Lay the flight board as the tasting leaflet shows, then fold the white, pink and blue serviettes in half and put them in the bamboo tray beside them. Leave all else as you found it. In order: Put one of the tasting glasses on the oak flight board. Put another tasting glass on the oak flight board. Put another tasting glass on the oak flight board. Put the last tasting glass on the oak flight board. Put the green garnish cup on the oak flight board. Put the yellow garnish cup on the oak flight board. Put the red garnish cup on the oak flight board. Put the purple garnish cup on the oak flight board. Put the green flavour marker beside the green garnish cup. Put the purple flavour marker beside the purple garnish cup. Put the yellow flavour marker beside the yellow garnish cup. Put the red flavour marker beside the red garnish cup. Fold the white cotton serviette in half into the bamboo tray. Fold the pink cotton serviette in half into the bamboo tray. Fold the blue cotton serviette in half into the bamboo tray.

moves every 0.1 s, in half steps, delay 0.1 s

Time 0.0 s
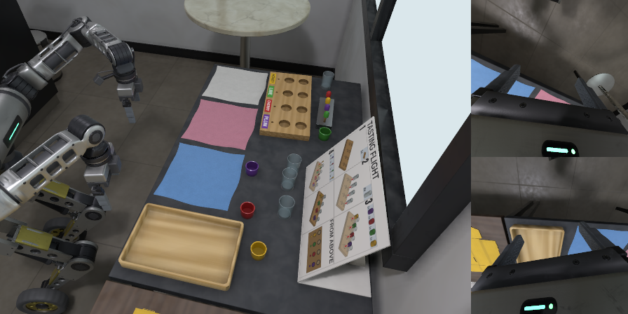C547 R417682389500600500494500600110e370637335 L414686480500600500493500600110e368641535

hold
R500494500 L500494500
R500480500e500482500 L500480500e500482500
R500464500e500464500 L500464500e500464500
R500456500e500456500 L500456500e500456500
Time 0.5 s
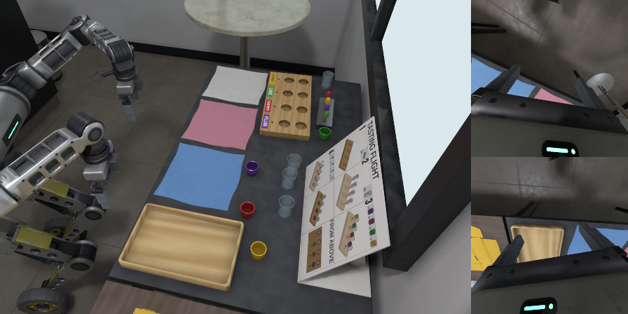C547 R417677389500600500494500600110e370633335 L414681480500600500493500600110e368637535

R500458500e500458500 L500458500e500458500
R500464500e500460500 L500464500e500460500
R500476500e500472498 L500476500e500472502
L500492500
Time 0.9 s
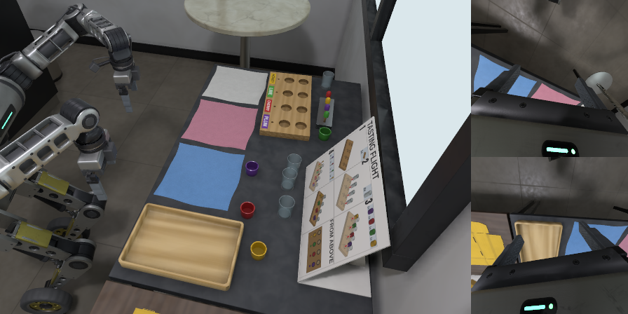C547 R417669389500600500494500600110e370625335 L414673480500600500493500600110e368629535

hold
hold
hold
hold
B501500502
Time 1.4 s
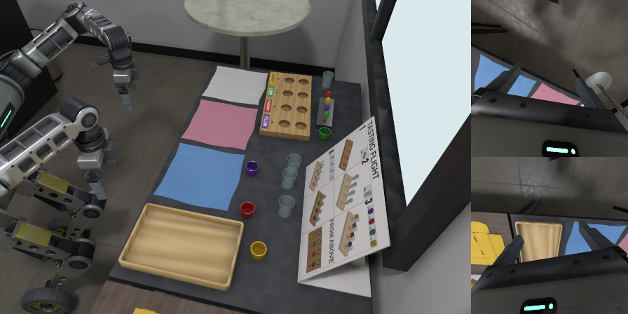C547 R417669389500600500494500600110e370625335 L414674480500600500493500600110e368629535

B505500510
B510500521
B515500533
R502500502 L500502502 B520501544
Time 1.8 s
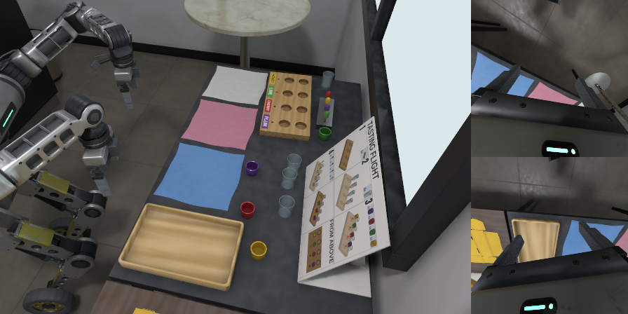C547 R420669393500600500490500600110e376625337 L414673484500600500490500599110e367629537

B525501553
B528502561
L500500502 B531502567
R500500502 B533502572
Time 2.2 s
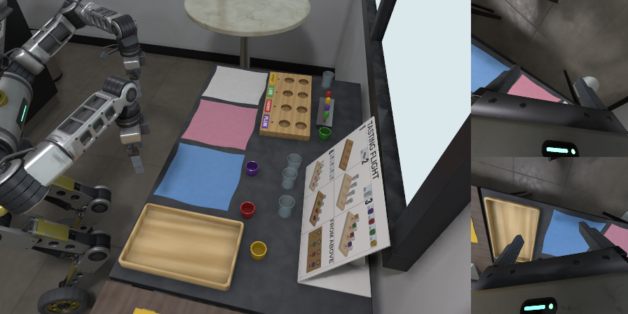C547 R436669413500600500475500597110e401625351 L415674502500600500474500597110e360629547

B535502574
B535503575
B534503575
B533502572
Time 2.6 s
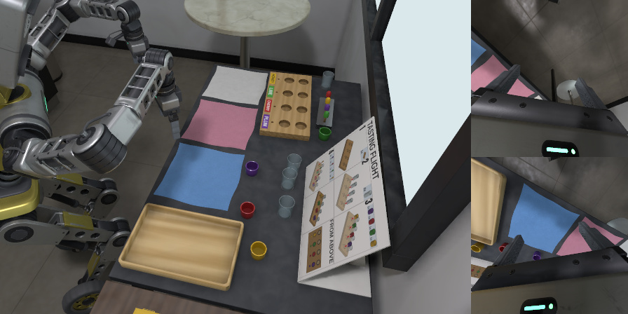C547 R453669446500600500453500589110e433625378 L412674528500600500453500588110e348629559

B531502567
B528502561
B524501553
B520501544
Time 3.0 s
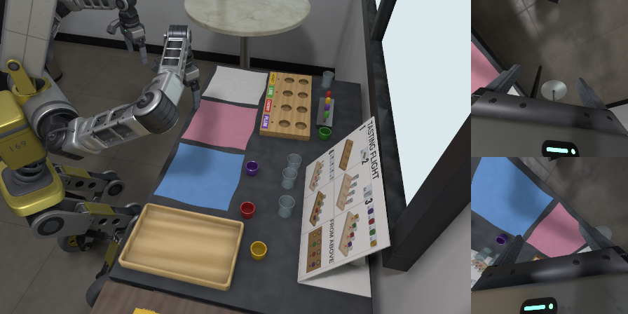C547 R461669479500600500436500577110e455625408 L404674551500600500436500576110e335629568

B515501533
R500500498 L502500498 B510500522
B505500510
R501500496 B502500499
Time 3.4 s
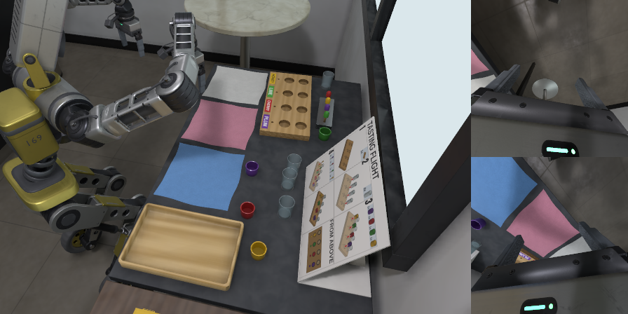C547 R462669497500600500428500569110e465625426 L398674562500600500427500569110e327629571

B504500488
B508499478
L504500501 B512499468
R502500498 B515500459
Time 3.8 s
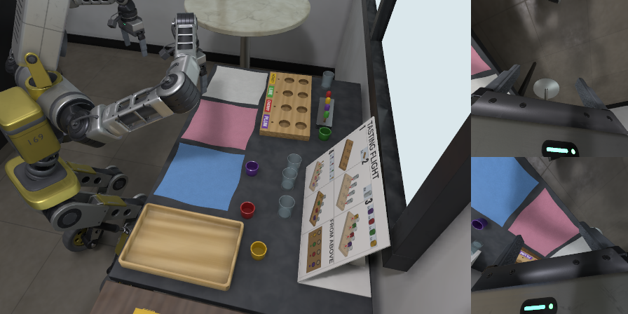C547 R465669494500600500430500572110e465625423 L403674561500600500430500571110e333629573

B518500451
B521499444
L502500498 B524498437
R500502498 B526498431
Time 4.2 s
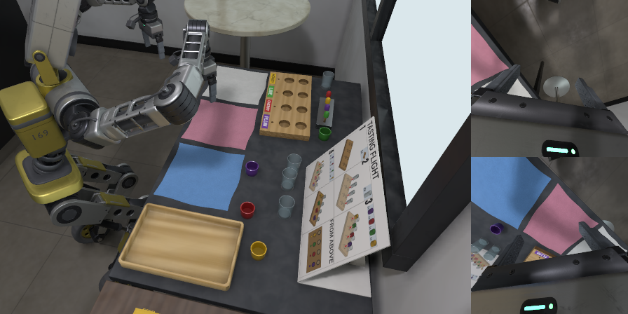C547 R475669482500600500441500581110e465625411 L424673557500600500441500581110e356629579

B527498427
B528498424
B528498422
B528498422
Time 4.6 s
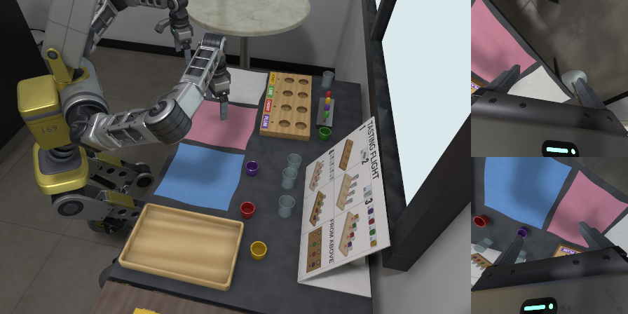C547 R487669461500600500461500592110e461625394 L454673546500600500461500592110e393629582

B528498423
B527498426
B526498429
B524499434
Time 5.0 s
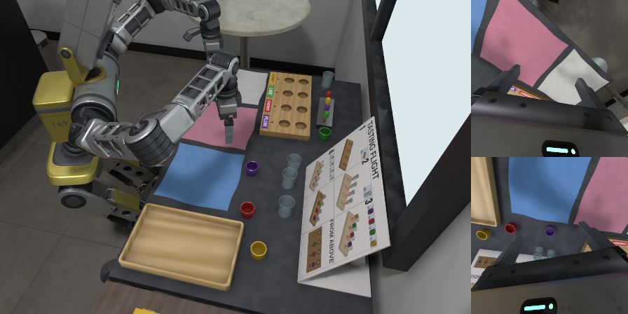C547 R494669436500600500484500599110e453625377 L482674526500600500484500599110e431629576

B522499440
B519499448
B516499456
L498500502 B513500465
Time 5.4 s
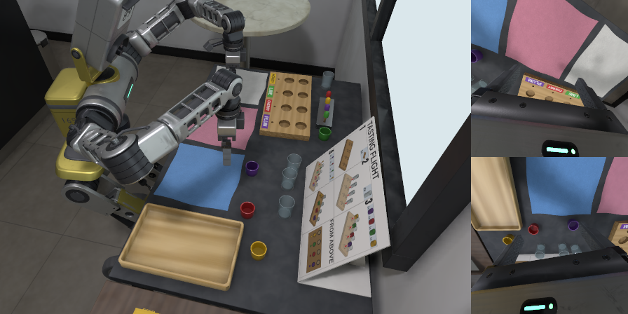C547 R495669416500600500503500600110e444625366 L501674506500600500502500600110e460629565

R500498502 B510500474
L500500502 B506500484
R502500502 L500500502 B502500493
hold
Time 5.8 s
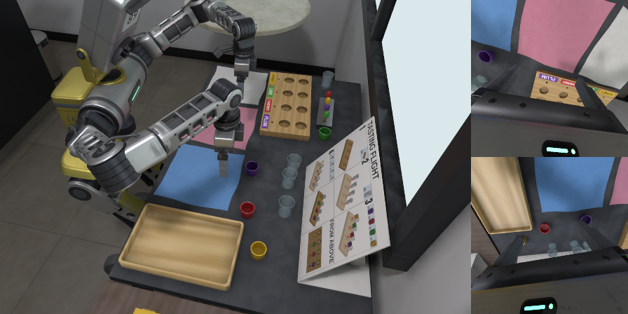C547 R495669407500600500511500599110e439625361 L508674497500600500511500599110e472629559

B501500499
B502500497
B502500494
B502500493
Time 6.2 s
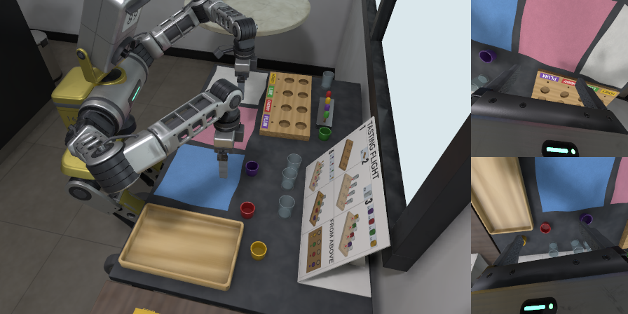C547 R495669406500600500512500599110e439625361 L508674496500600500512500599110e473629558

B503500492
B504500491
B504500489
B504500488
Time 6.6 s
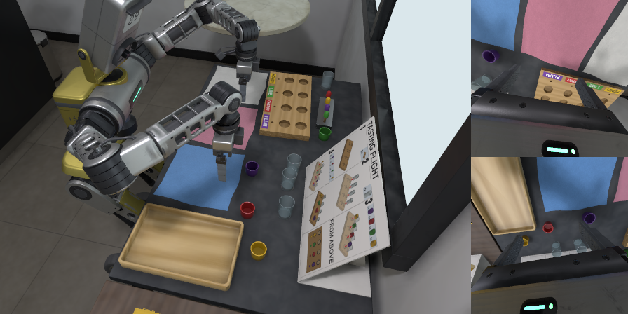C547 R494669403500600500515500599110e437625360 L510674493500600500514500599110e478629555

B505500487
B505500487
B505500486
B506500485
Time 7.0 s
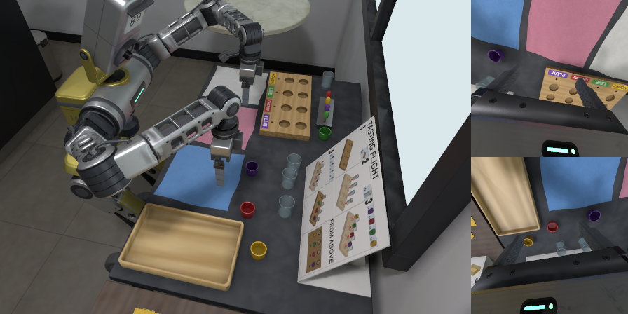C547 R494669399500600500518500598110e435625358 L513674488500600500518500598110e482629553

B506500484
B506500483
B506500483
B506500483
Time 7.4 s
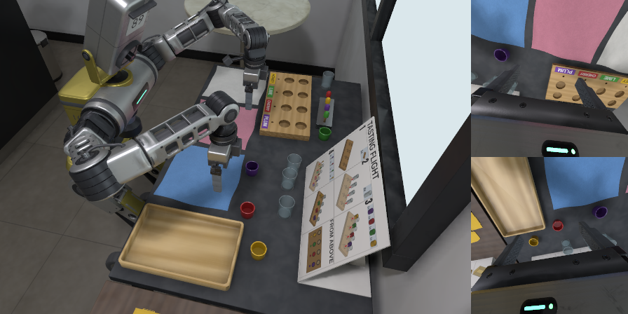C547 R492669393500600500524500597110e431625355 L516674481500600500523500597110e490629547

R500500500 B507499483
B507499483
B506500483
B506500483
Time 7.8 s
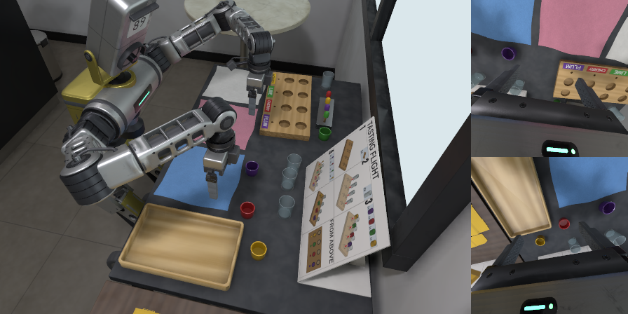C547 R491669388500600500529500596110e428625353 L520674474500600500529500596110e497629541

B506500483
B506500484
B505500485
B505500486
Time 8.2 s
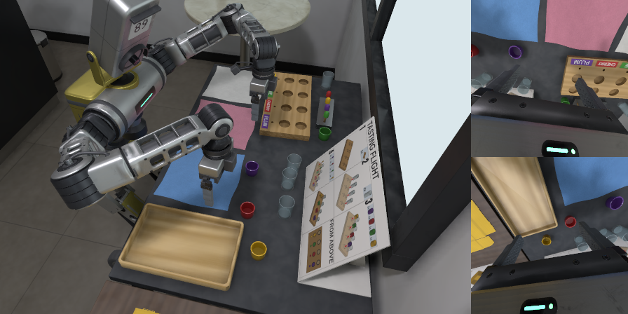C547 R489669383500600500534500594110e424625351 L522674467500600500533500594110e503629535

B505500487
B505500488
B504500488
B504500489
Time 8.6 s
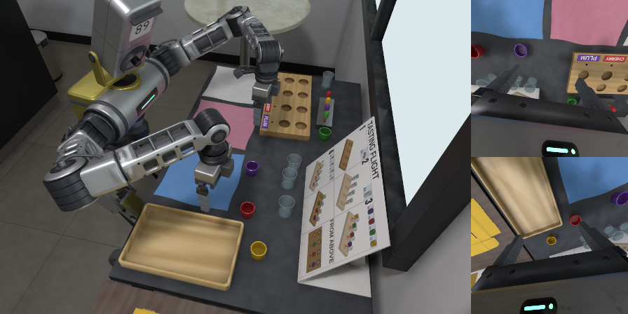C547 R488669379500600500537500593110e422625350 L524674463500600500537500593110e506629532

B503500491
B503500493
B502500494
B502500495
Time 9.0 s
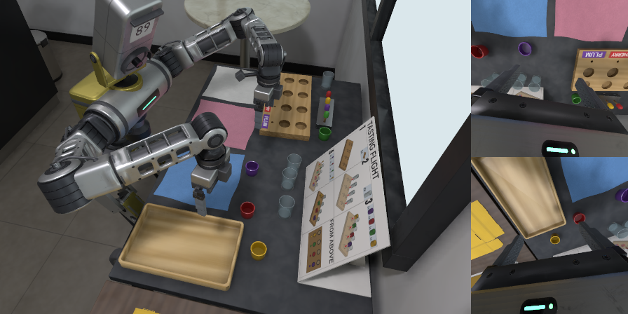C547 R486669376500600500540500592110e420625349 L525674458500600500540500592110e510629528

B501500497
hold
hold
hold
hold
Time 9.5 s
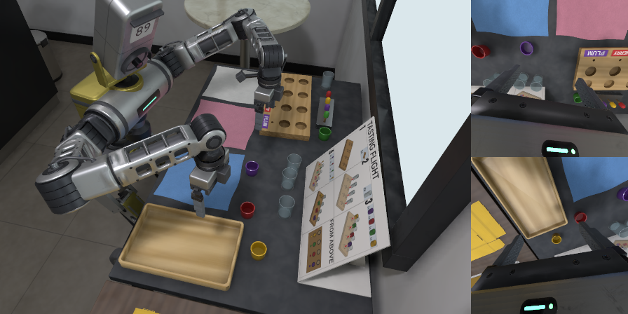C547 R486669375500600500541500591110e420625349 L525674457500600500540500592110e510629527

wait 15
B500500499
B500500495
B500500491
B500500489
B500500490
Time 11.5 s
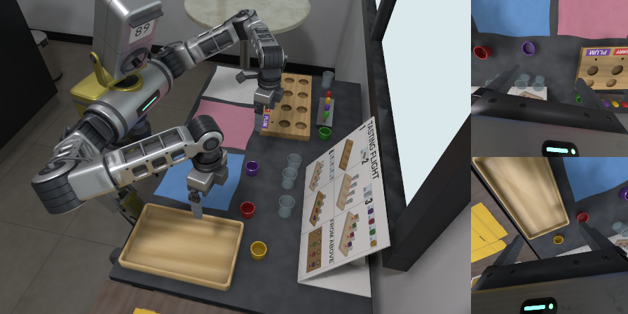C547 R484669374500600500542500591110e418625349 L525674455500600500542500591110e511629526

B500500494
hold
hold
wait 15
L508502513500498498500
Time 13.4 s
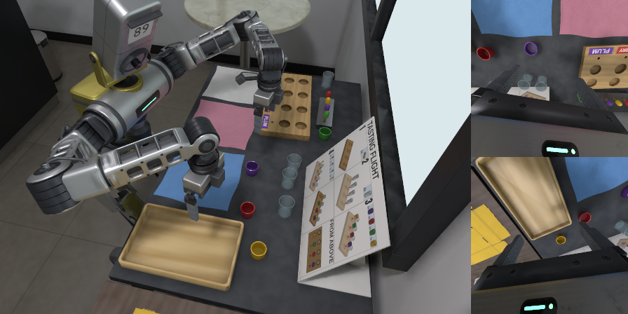C547 R483669373500600500544500590110e416625348 L525674453500600500543500590110e512629524

L520504530499494496500
L531506548499492494500
L539508559499490492495
L545508570500486490500
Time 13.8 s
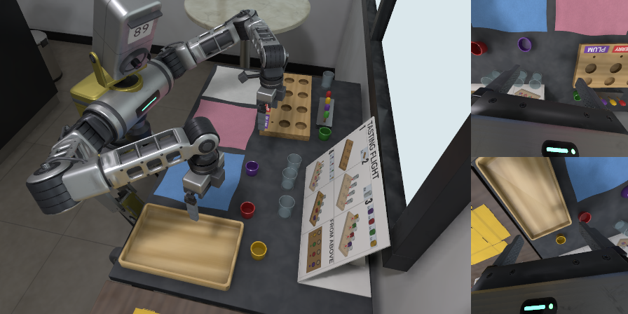C547 R483669373500600500544500590110e416625348 L529674460503600500540499592110e512630529

L550508577500484488500e482514564
L552510581500486488500e478512563
L552510581500486488496
L552510581500486488500
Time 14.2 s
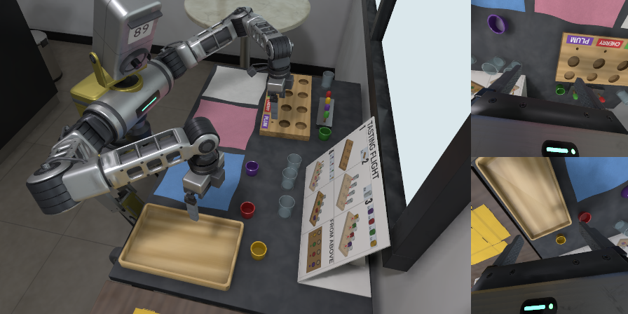C547 R483669373500600500544500590110e416625348 L540676476511599500530497595105e508634543

L552510581498484488500
L552510581498484488500
L552510581500486486496
L552510579500486486500
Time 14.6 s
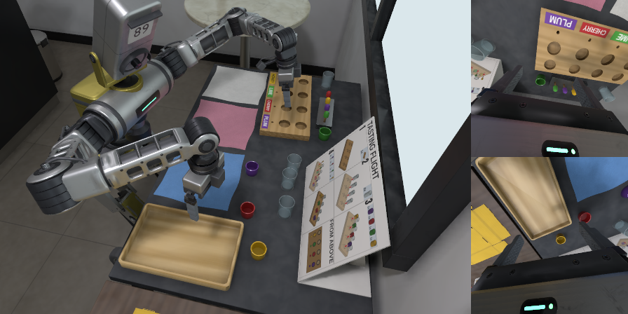C547 R483669373500600500544500590110e416625348 L551679495521598500518496598101e503640555

L552508581500484488500e479516531
L554508582500484488500e477516531
L552508581500486488496e479518527
L551510583500486488500e482518523
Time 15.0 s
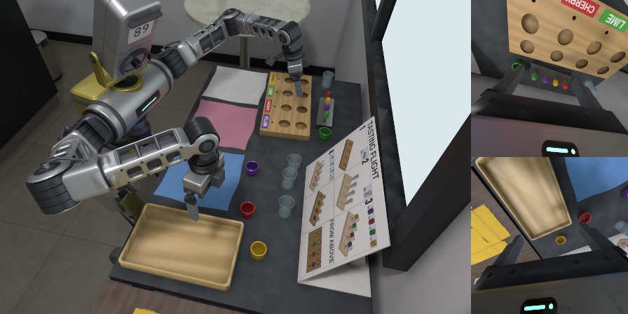C547 R483669373500600500544500590110e416625348 L563681513530595503506495600097e498644562

L552510581498484488500e483514519
L552510581498484488500
L552508581500486486496
L552508581500486486500
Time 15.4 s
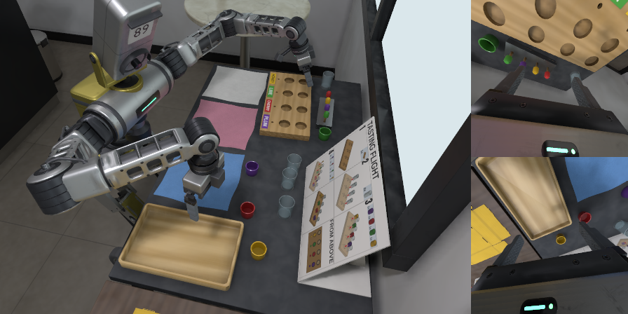C547 R483669373500600500544500590110e416625349 L574683531538592506494496600093e494648567

L552508581500484488500
L552508581500484488500
L552510581498486488496
L552518577498486488500
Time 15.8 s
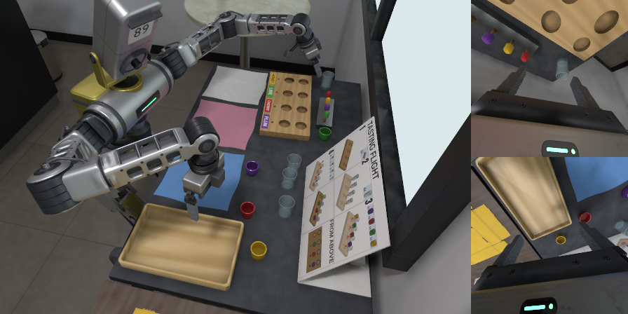C547 R483669373500600500544500590110e416625349 L586685550545588510482497598089e494650567

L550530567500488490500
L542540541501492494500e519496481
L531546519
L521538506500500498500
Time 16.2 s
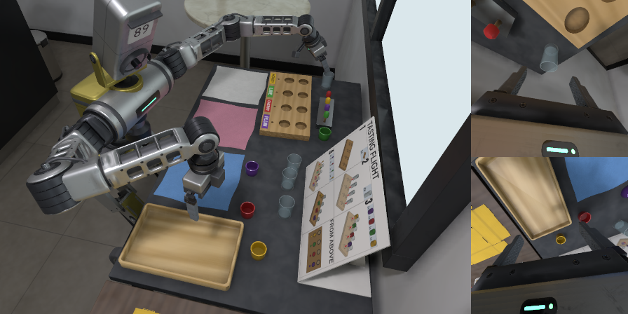C547 R483669373500600500544500590110e416625348 L596691564550585514474500596085e497650565

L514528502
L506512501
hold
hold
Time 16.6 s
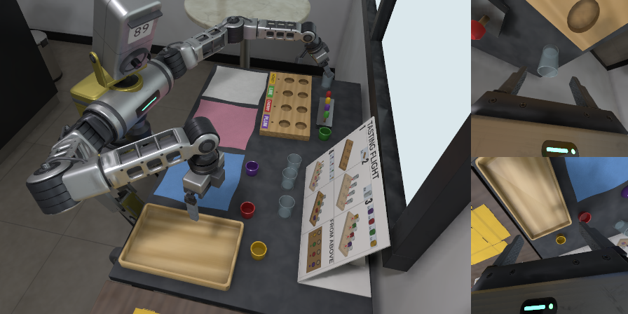C547 R483669373500600500544500590110e416625348 L600697565551585514474500596085e500651562

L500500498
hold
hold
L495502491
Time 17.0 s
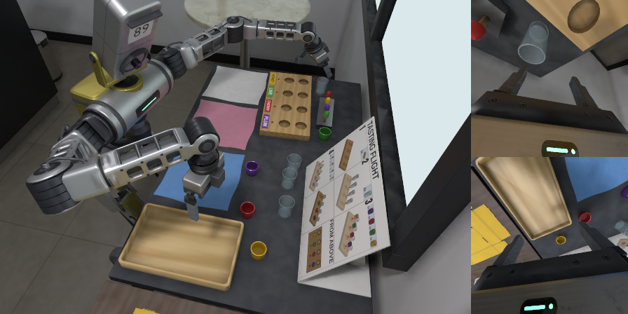C547 R483669373500600500544500590110e416625348 L599697565551585514474500596085e500651562

L489504478500500500495
L481506465
L477512456
L488526462
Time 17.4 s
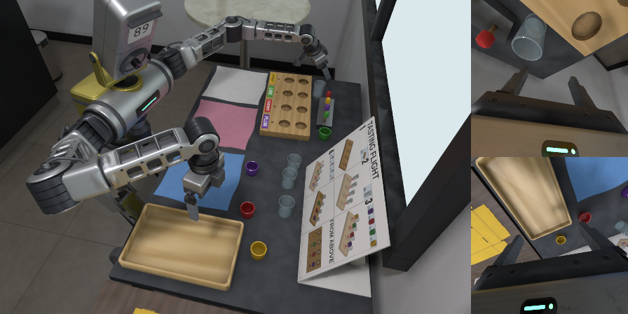C547 R483669373500600500544500590110e416625348 L597699559551585514474500596080e497652565

L504540472
L518550489498500500500
L521564507502500502497
L517572521505498507497
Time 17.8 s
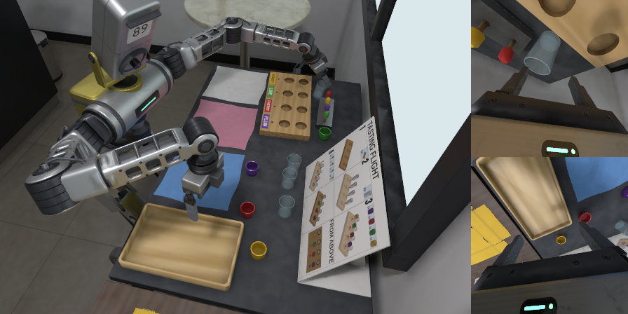C547 R482669372500600500544500590110e416625348 L598702553554583512474503597081e499653563

L506572527
L502546523509500508500
hold
hold
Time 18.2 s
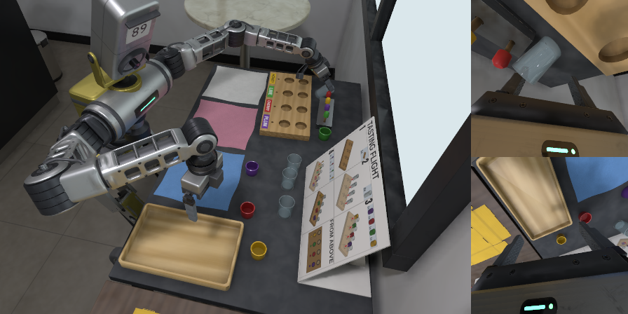C547 R482669372500600500544500590110e416625348 L601707553554584510474506596080e502654560

hold
hold
L499534520509498506500
L499528516508498503500
L500522512508500503500
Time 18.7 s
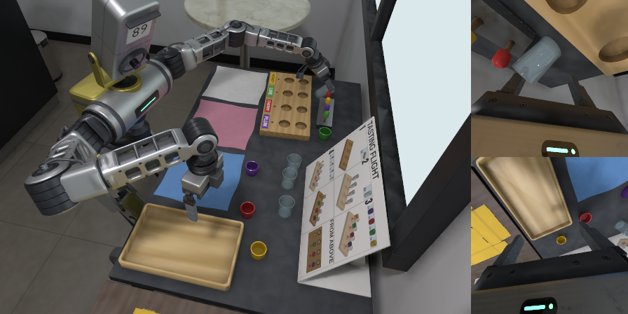C547 R482669372500600500544500590110e416625348 L601707553554584509474506596079e502654560

L500516510506500501500
L499510506
L499506504504500501500
L502502502502500500500
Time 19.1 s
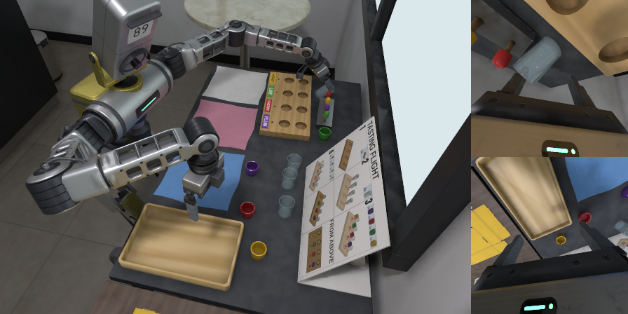C547 R483669373500600500544500590110e416625348 L601707552554584509474506596079e501654561

L502500502
L500498502
L495498505
L493498507500500498500
L493500507
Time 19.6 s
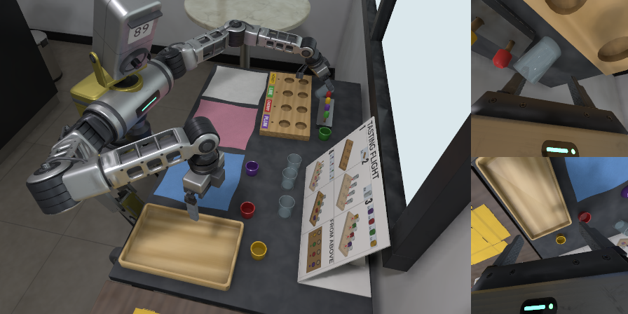C547 R483669373500600500544500590110e416625348 L601707553554584510474506596078e501654561

L493500505
L493500505
L493500505
L493500505
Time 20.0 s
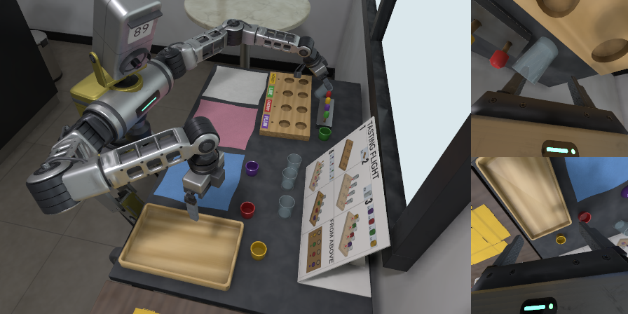C547 R483669373500600500544500590110e416625348 L599707554554583510474506596078e499654563

L493500507
L493500507
L493502505
L493502503
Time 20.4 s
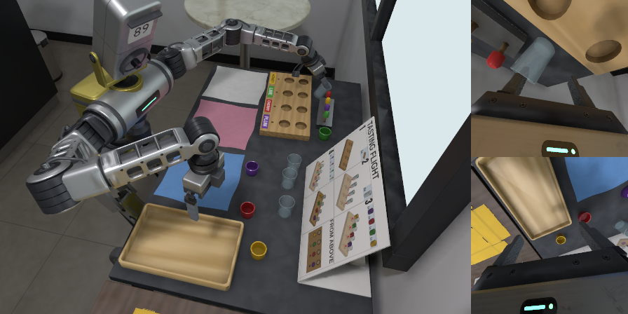C547 R483669373500600500544500590110e416625348 L597707555554583510474506596078e497655565

L493500505
L491500507
L491500505
L493500503
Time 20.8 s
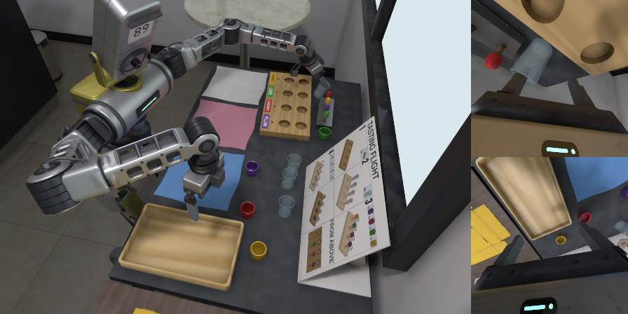C547 R483669373500600500544500590110e416625348 L596707557554583510474506596078e496655567

L497500504
hold
hold
hold
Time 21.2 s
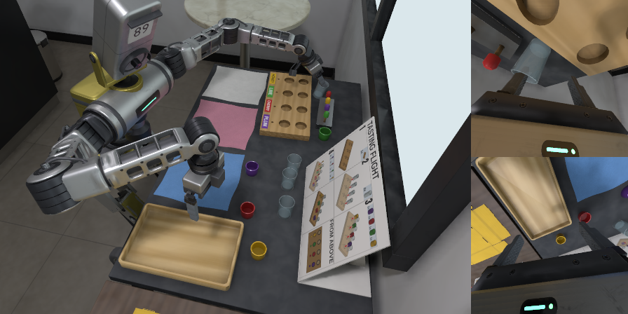C547 R483669373500600500544500590110e416625348 L595707557554583510474506596078e495655567

L496500501
L491500505
L489498506
L491496507
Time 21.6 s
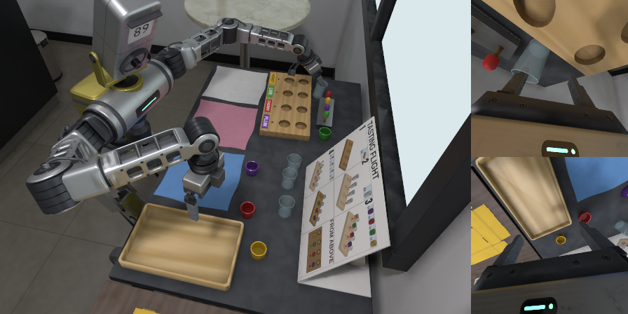C547 R483669373500600500544500590110e416625348 L594707558554584509474506596078e494655568

L493492505
L494488501
L496488499
L496488499
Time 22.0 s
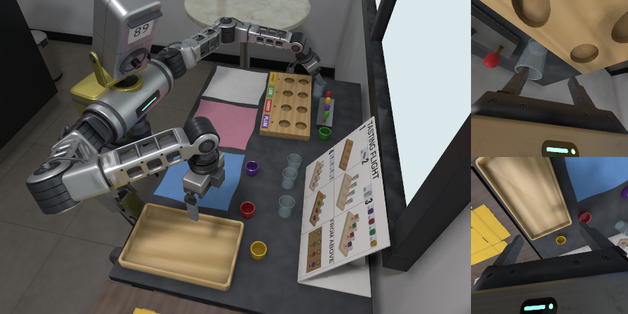C547 R483669373500600500544500590110e416625348 L592705558554583509474506596078e492656570

L496488499
L496488499
L496488499
L496486499
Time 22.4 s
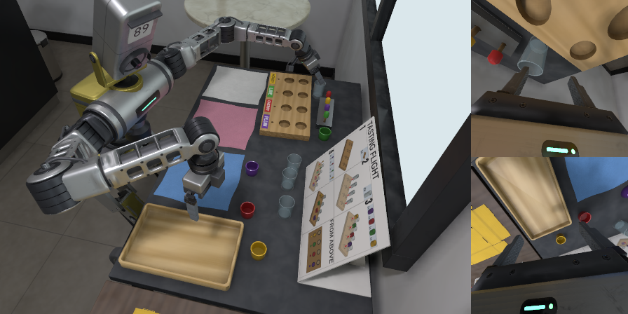C547 R483669373500600500544500590110e416625348 L591702558554584509474506596078e491655570

L496486499
L496486499
L494482497500498502500
L495478495500496502500
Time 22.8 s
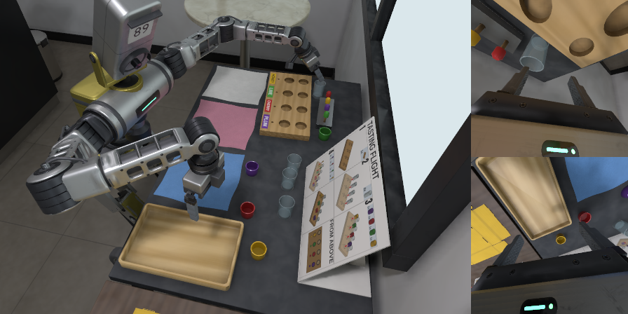C547 R483669373500600500544500590110e416625348 L590698558554584510473506596078e491655571

L496486487501490504500
L499496482501484506497e519484483
L500502478499482508500
L499502480499482508500
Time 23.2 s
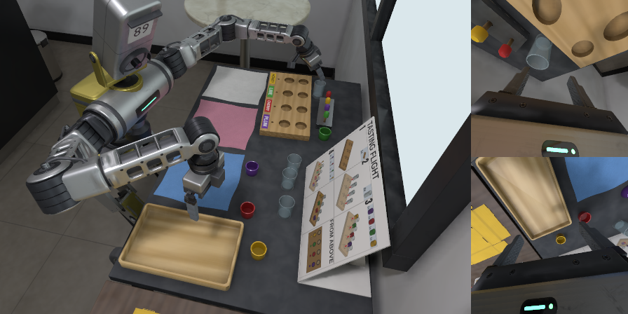C547 R483669373500600500544500590110e416625348 L590696555550586514465505594075e493653569

L499504480501482508500
L499502480501482508500
L499502480498482510500
L499502480498482510497
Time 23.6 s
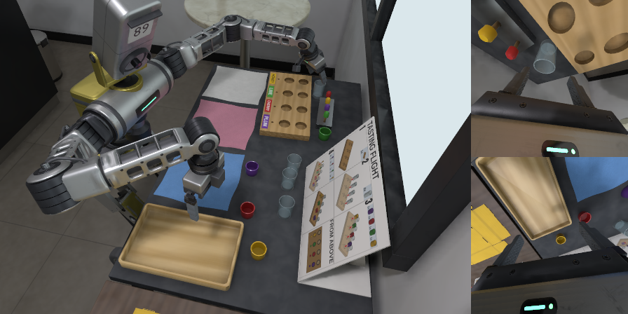C547 R483669373500600500544500590110e416625348 L589697550540589521450502587075e499650562

L499502482501484508500
L499500484501488504500
L500500490500492502500
hold
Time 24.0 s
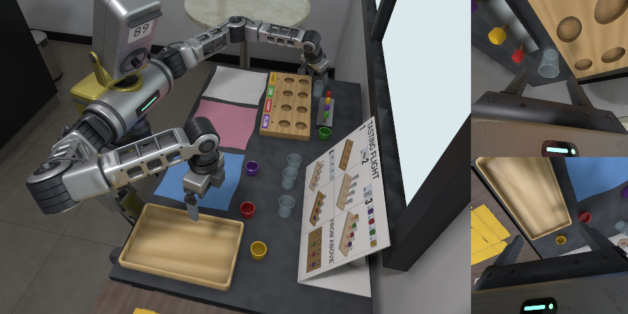C547 R483669373500600500544500590110e416625348 L589697547535590525443500582072e502649559

hold
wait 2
L504510503
L507520507
L511526510
